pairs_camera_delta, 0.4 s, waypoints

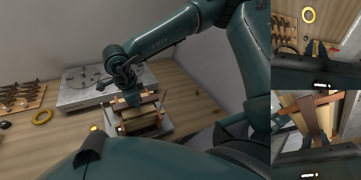R 4 48 422, 25 58 77, -31 -71 64, 29. L -540 48 333, 0 67 74, 30 71 -64, 18. Base. Head -18 48. Camera 1317, 0 -67 -74

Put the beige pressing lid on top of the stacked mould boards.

R: position x=+0 y=+2 z=+2 rotation rx=+0.0 ry=-0.4 rz=+0.3 grip=-29 | L: position x=+0 y=+0 z=+0
